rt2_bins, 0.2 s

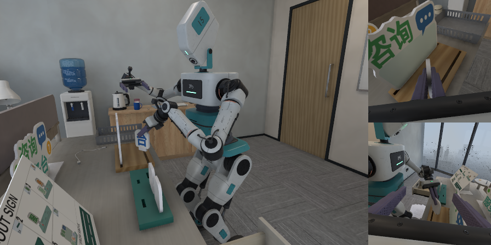R 350 -323 1104, -1 97 -24, 100 0 -4, 128. L 417 -91 875, 38 -67 -63, -87 -50 0, 9. Base. Camera 729 978 1208, -46 -85 -24, -88 48 -2

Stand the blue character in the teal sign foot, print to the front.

0 128 128 128 128 128 128 0 132 140 130 128 129 158 255 128 128 128
